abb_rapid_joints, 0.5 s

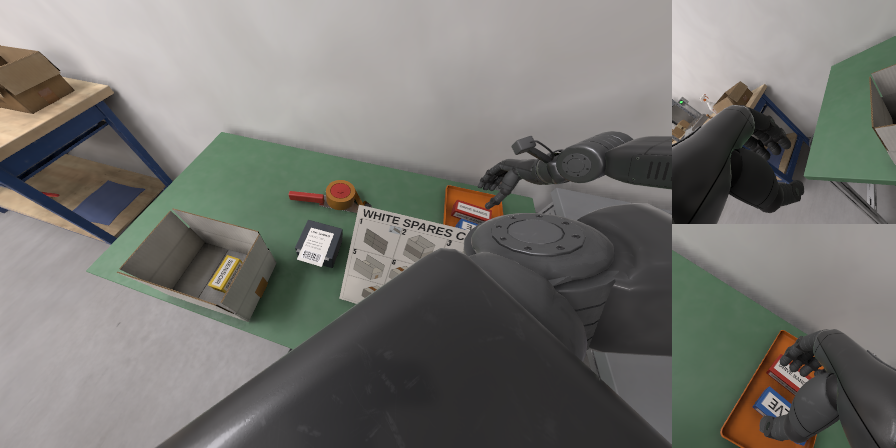R joints 58 134 -95 118 87 -24 42, 152 -593 218, 7 24 -97, 68 -72 -13, 64, tips 15 7 125, 21 86 125, 4 86 125, -12 87 122, -28 89 109. L joints -24 72 38 115 86 -52 -7, 420 418 336, 32 -11 -94, -88 32 -34, 40, tips 15 -20 125, 21 -74 125, 4 -75 125, -12 -74 121, -27 -77 109. Torso joints 376. Base. Head -34 57. Camera 47 -39 675, 46 -30 -84, -55 -83 0
T_ROB_R: MoveAbsJ [57.5,133.8,-94.8,118.1,86.6,-23.6,41.6], vmax, fine, tool0;
T_ROB_R: g_MoveTo 63.8;
T_ROB_R: Set_thumb [14.8,7.2,124.5];
T_ROB_R: Set_index [20.5,85.7,125.4];
T_ROB_R: Set_middle [3.6,86.2,125.2];
T_ROB_R: Set_ring [-12.2,86.9,121.8];
T_ROB_R: Set_little [-27.7,88.6,109.3];
T_ROB_L: MoveAbsJ [-23.6,72.2,38.1,115.0,86.3,-52.1,-7.1], vmax, fine, tool0;
T_ROB_L: g_MoveTo 39.6;
T_ROB_L: Set_thumb [15.1,-19.6,124.7];
T_ROB_L: Set_index [20.9,-73.8,125.2];
T_ROB_L: Set_middle [4.3,-74.7,125.1];
T_ROB_L: Set_ring [-12.4,-74.3,121.5];
T_ROB_L: Set_little [-27.5,-77.1,109.4];
Set_torso [376.3];
Set_base [0.0,0.0,0.0];
Set_head [-33.6,56.8];

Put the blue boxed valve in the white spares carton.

T_ROB_R: MoveAbsJ [55.2,125.8,-104.4,107.0,77.5,-21.4,52.1], vmax, fine, tool0;
T_ROB_R: g_MoveTo 64.2;
T_ROB_R: Set_thumb [14.8,7.0,124.5];
T_ROB_R: Set_index [20.5,85.8,125.4];
T_ROB_R: Set_middle [3.6,85.7,125.2];
T_ROB_R: Set_ring [-12.1,87.0,121.8];
T_ROB_L: MoveAbsJ [-23.5,72.2,38.0,115.0,86.3,-52.1,-7.1], vmax, fine, tool0;
T_ROB_L: Set_thumb [15.2,-19.7,124.7];
T_ROB_L: Set_ring [-12.3,-73.6,121.2];
T_ROB_L: Set_little [-27.5,-77.2,109.4];
